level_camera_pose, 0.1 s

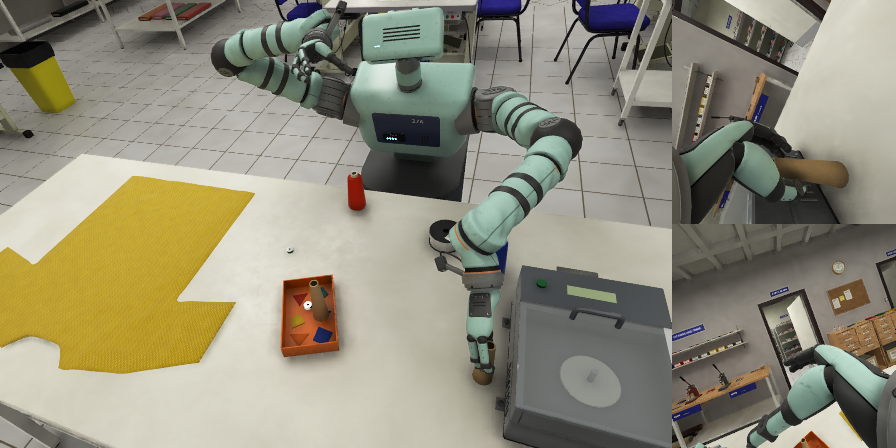R -51 323 774, 52 27 -81, -77 -26 -58, 81, tips 13 -10 103, 18 89 104, 3 90 105. L 182 667 369, 28 93 -23, 35 12 93, 39, tips 12 -14 104, 20 -65 105, 5 -65 105. Camera 1563, -8 68 73, 99 11 0
R487581443552527419423474442081t500500500i500500500m500500500 L546667342528593477535512593039t500500500i500500500m500500500

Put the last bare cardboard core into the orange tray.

R487581444552527419423474442081 L546669342
